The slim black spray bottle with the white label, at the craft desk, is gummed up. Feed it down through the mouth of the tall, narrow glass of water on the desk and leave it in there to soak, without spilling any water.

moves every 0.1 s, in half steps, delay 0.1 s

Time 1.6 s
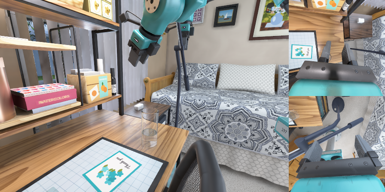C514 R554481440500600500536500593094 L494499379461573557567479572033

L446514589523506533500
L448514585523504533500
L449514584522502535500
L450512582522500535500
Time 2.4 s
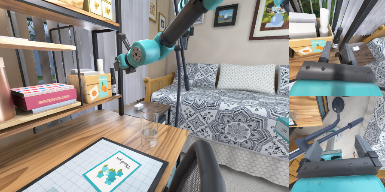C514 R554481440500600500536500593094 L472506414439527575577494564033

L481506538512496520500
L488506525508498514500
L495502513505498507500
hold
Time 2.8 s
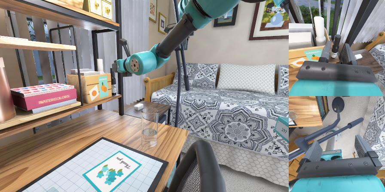C514 R554481440500600500536500593094 L468507421435513575576500565033

hold
hold
L499500502
L491500511
L485500523499502502500
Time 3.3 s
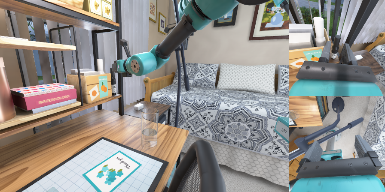C514 R554481440500600500536500593094 L468507422435512575575500566033

L475500536
L466498545
L466500545
L471500536
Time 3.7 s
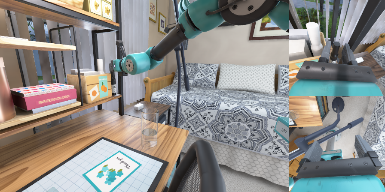C514 R554481440500600500536500593094 L461507431435512575576501565033

L480498523
L488500514
hold
hold
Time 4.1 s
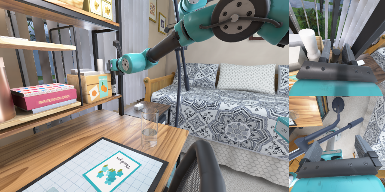C514 R554481440500600500536500593094 L457507435435512575576501565033

hold
L500500500500500500466
hold
hold
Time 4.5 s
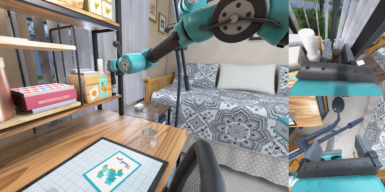C514 R554481440500600500536500593094 L457507435435512575576501565026

hold
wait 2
L502496501
L505490498
L517484491
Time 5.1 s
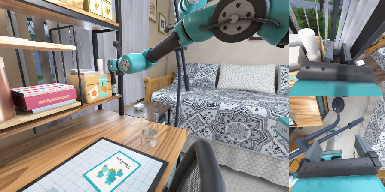C514 R554481440500600500536500593094 L458507435435512575576501565020

L528482483
L542480471
L551482458500498500500
L556484444500496500500
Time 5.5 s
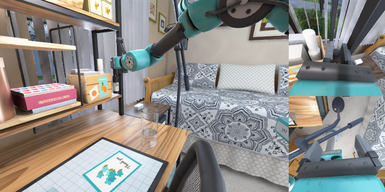C514 R554481440500600500536500593094 L463503431435512575576501565020

L555490434500494500500
L551492425500494500500
L549496420500492500500
L547496416500492500500
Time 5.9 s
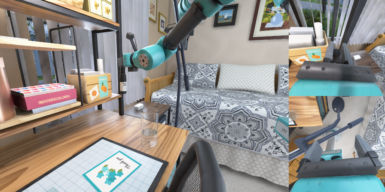C514 R554481440500600500536500593094 L476500417432512572573501568020

L547496416501492498500
L547496416501492498500
L548498419500492500500
L549496415500490500500
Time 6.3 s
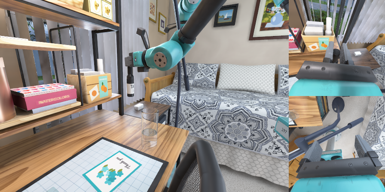C514 R554481440500600500536500593094 L487499399428512568569500573020

L548496417500490500500
L548496419500492500500
L548496419500492500500
L544496426500492500500
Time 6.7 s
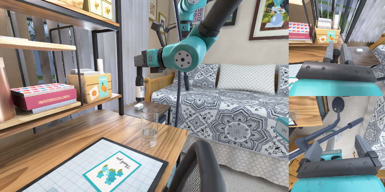C514 R554481440500600500536500593094 L498498381423512563564500577020

L536498435500494500500
L525498455500496500500
L516498472500496500500
L507500488
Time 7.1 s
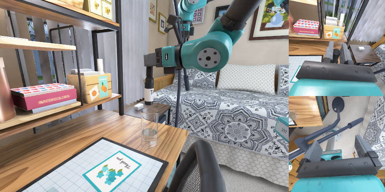C514 R554481440500600500536500593094 L506498367421512559560500580020

hold
hold
L500506500
L502516501
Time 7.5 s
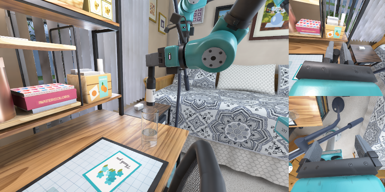C514 R554481440500600500536500593094 L507498366420512559559500581020

L502534501
L502550501
L502562501
L503570499
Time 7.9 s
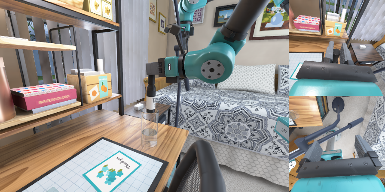C514 R554481440500600500536500593094 L507506366420512559559500581020

L500574500
L500574500
L500572500
L500568500
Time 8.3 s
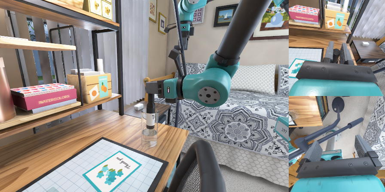C514 R554481440500600500536500593094 L507522366420512559559500581020

L500558500
L500550500
L500536500
L500526500
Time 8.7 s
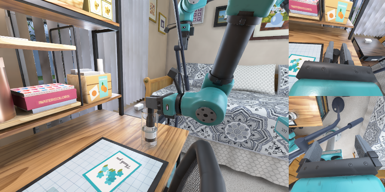C514 R554481440500600500536500593094 L507534366420512559559500581020

L500516500
L500510500
L500506500
hold
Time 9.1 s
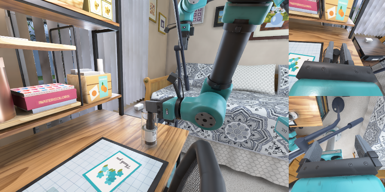C514 R554481440500600500536500593094 L507536366420512559559500581020

hold
L500500500500500500500
hold
hold
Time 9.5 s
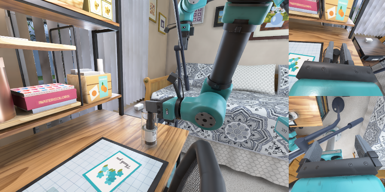C514 R554481440500600500536500593094 L507536366420512559559500581020

hold
hold
hold
hold
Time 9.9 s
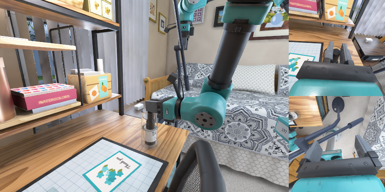C514 R554481440500600500536500593094 L507536366420512559559500581020

hold
L500500500500500500517
hold
hold
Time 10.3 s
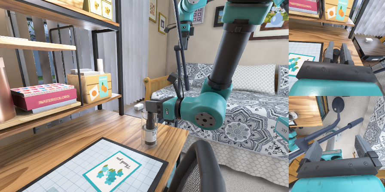C514 R554481440500600500536500593094 L507536366420512559559500581025

hold
L500498500
L501492498
L505482496500500500509
